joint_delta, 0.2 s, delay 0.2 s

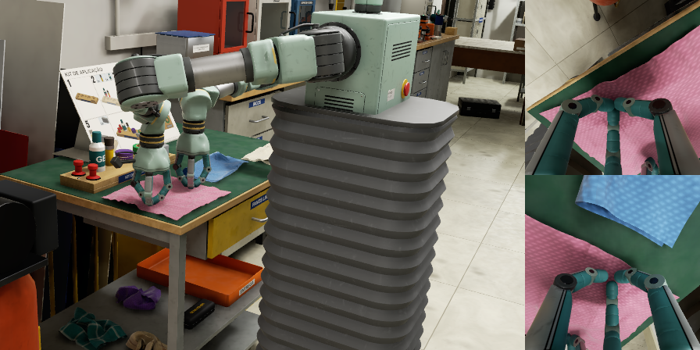R joints 71 3 -96 83 -138 97 53, 453 63 814, 0 1 -100, -100 0 0, 9, tips 0 -16 143, 11 5 143, -9 4 143. L joints 78 46 -107 105 -129 81 41, 452 244 813, 0 0 -100, 100 0 0, 0, tips 0 11 139, 6 -2 138, -6 -2 138. Torso joints 403. Base. Camera -470 1428 1382, 44 -85 -31, -88 -48 6

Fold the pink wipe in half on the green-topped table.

R496497499487503496493524t500464504i499500504m502499504 L490496501485501491495511t500498507i506495509m493494508 B500500500
